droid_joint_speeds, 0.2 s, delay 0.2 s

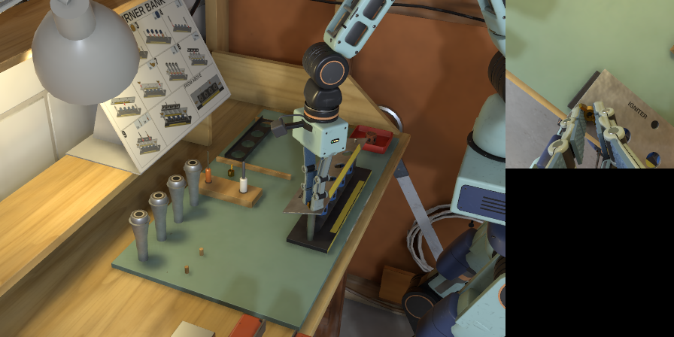R joints -23 23 11 126 -8 32 -15, 355 206 128, 0 1 -100, 82 -58 0, 14. Torso joints 378. Base. Camera 55 1199 835, 34 -78 -53, -91 -41 2

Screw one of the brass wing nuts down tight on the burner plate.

[-0.47, -0.01, -0.53, 0.01, 0.38, -0.02, 1.84, 1.00, 0.000, 0.000, 0.000, 0.00]
